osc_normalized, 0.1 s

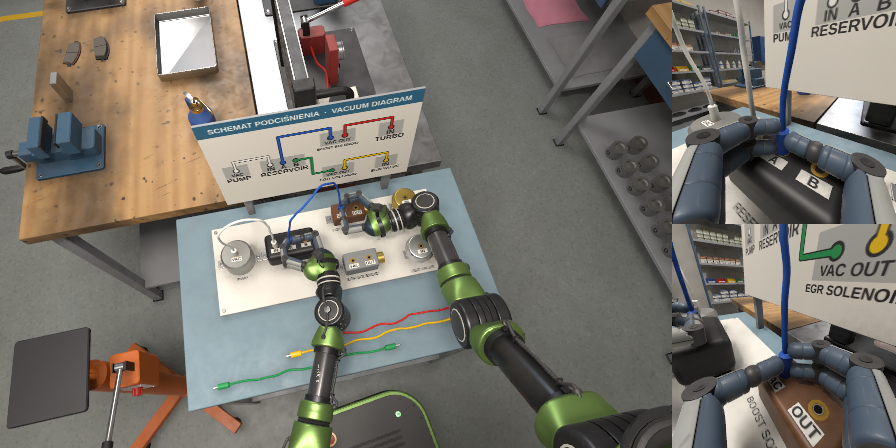R 723 -80 73, 65 75 -11, 76 -64 10, 4, tips 0 -9 126, 12 12 131, -12 12 131. L 671 74 89, 87 49 -5, 48 -87 -11, 3, tips 0 9 126, 12 -11 131, -12 -12 131. Base. Camera 255 85 1075, 39 -13 -91, -31 -95 0

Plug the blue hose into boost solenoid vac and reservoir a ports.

[-0.004, -0.002, 0.006, 0.000, 0.000, 0.000, 0.70, 0.000, -0.032, 0.013, 0.000, 0.025, 0.006, 0.000, 0.025, 0.006, -0.006, 0.000, 0.006, 0.000, 0.000, 0.000, 0.70, 0.000, 0.032, 0.012, 0.000, -0.025, 0.012, 0.000, -0.025, 0.006, 0.000, 0.000, 0.000]
